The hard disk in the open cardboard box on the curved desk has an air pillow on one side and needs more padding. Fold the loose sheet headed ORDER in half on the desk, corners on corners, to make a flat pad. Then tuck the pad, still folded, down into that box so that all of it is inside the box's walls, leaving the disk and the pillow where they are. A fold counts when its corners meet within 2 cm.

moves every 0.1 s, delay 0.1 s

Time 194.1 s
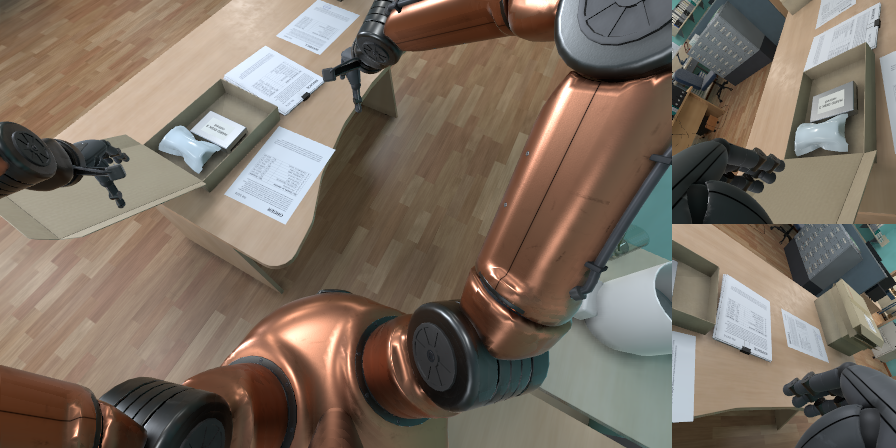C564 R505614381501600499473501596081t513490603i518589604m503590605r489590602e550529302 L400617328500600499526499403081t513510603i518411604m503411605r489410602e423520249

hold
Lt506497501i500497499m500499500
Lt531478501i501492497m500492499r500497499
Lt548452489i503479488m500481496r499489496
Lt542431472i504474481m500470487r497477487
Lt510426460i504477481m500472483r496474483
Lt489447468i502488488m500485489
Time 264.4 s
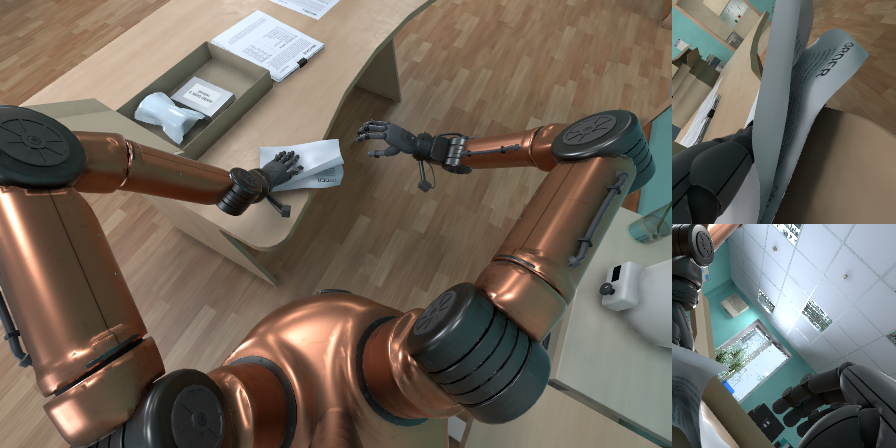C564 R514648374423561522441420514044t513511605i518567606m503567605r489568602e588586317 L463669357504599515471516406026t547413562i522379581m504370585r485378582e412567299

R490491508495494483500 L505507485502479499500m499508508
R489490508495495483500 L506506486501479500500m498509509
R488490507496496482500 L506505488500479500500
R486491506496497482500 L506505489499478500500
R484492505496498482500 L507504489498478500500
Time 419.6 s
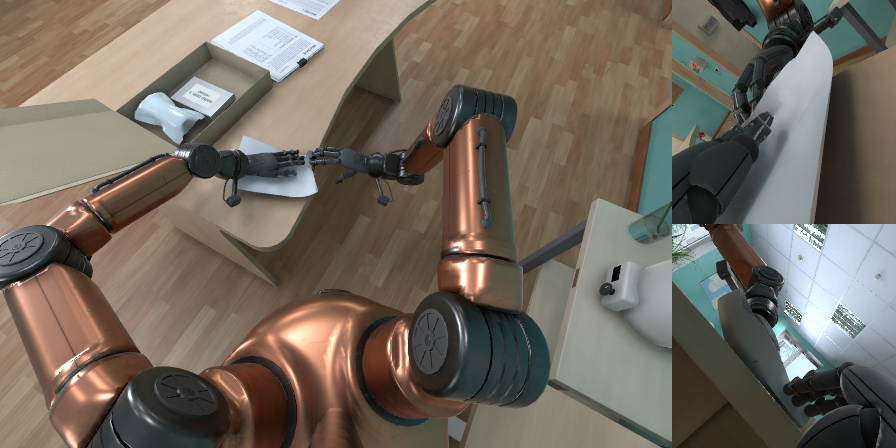C564 R490668369423563510438422509081t513489603i518589604m504590606r490590602e548589336 L458668362516598510416519449024t546413562i522380581m504374589r485377580e390607284

R498503501500500495500 L491486492m500503502
R498503501500500496500 L493486487m500492493
L497490483500499500500m501489490
L500494484500498500500m501492493e492491490
L500497490m500496495e495496493
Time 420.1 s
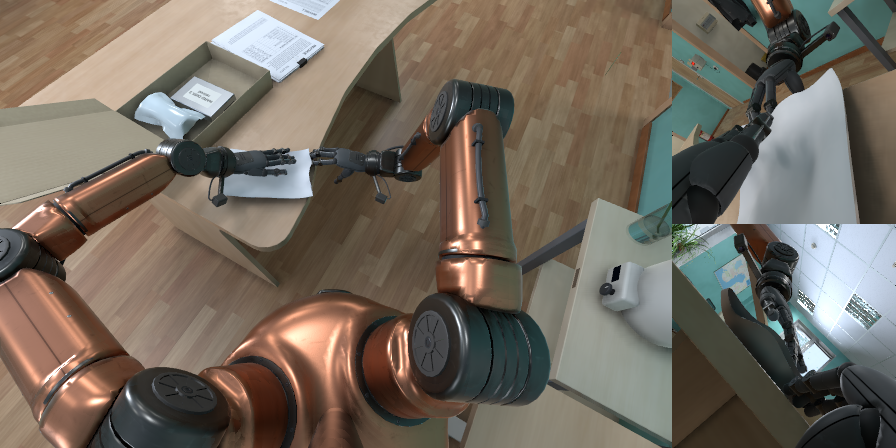C564 R489669370428569510432428510081t513489603i518589604m503589605r490590602e546587336 L454661357515598510416518448023t546413562i522380581m503375590r485377580e385601279

hold
Lm500499498
hold
hold
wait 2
R505494498500503502500t500503501i500496501m500496500r500496500 L498494495500496500500
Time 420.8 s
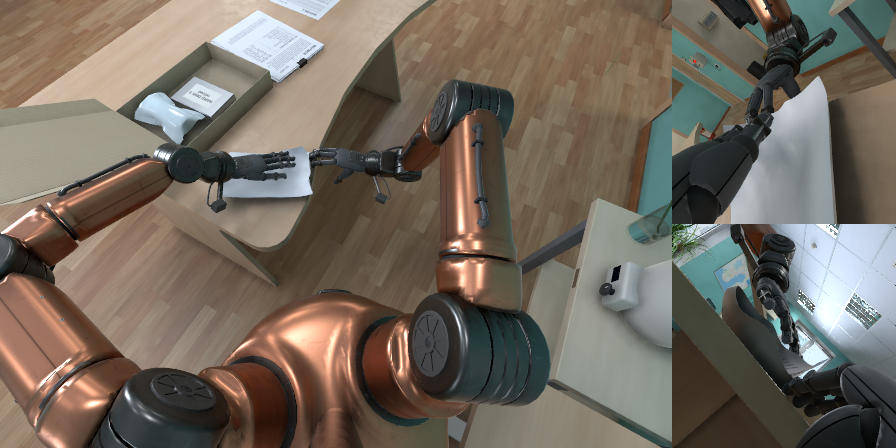C564 R489670370428569510432428510081t513489603i518589604m503589605r490590602e546587336 L454661355515598510417517447025t546413562i522380581m504371586r485377580e384600278

R509488497501506504500t500512501i500484501m500487500r500487500 L497490489500491500500
R508482497502509507500m500487500 L498491484500487501500
R505479499503511509500t500512500i500488500m500487500r500488500 L499495482500485500500e500454494
R503479500503511509500t500509500m500495500r500495500 L500497482499485499500e499471492
R501481499503509509500t500505500m500495500r500495500 L501499482499487499500e492500486
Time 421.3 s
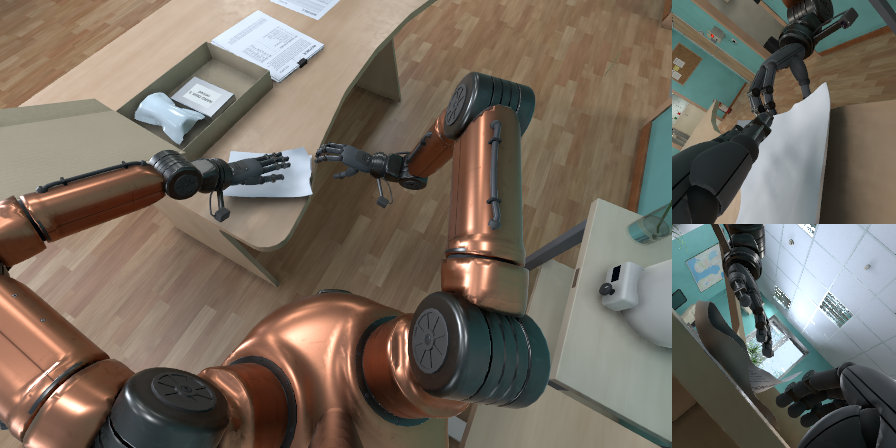C564 R492662369424562521440421516060t513502605i518573605m503575605r490577602e552583335 L452657349512599512427517434025t546413562i522380581m504371585r485377580e383584275

R501481500503509509500t500504500i500497500m500499500r500492500 L501499484500487500500e488522483
R501480500503510509500t500512500i500492500m500496500r500497500 L501499485500486500500
R501484500502508507500t500505500i500497500m500499500 L501498489500488500500
R500492499501504504500t500498500i500502500r500502500
hold
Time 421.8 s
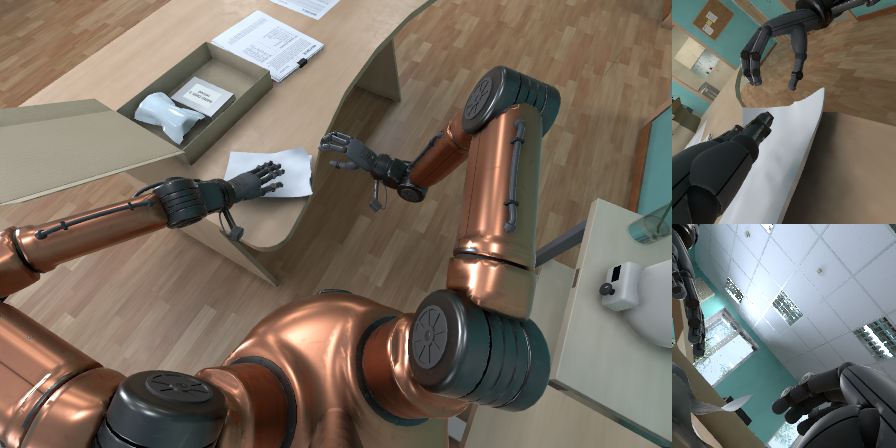C564 R492652370421548537457412521042t513513605i518566605m503570605r490570602e557580333 L453656341509599514446517418025t546413562i522380581m504371585r485377580e378593267

R500500500t500496500 L499500500500500500500
hold
L500500500
hold
R500498500500499499500t500494500i500506500m500506500r500506500 L499500499
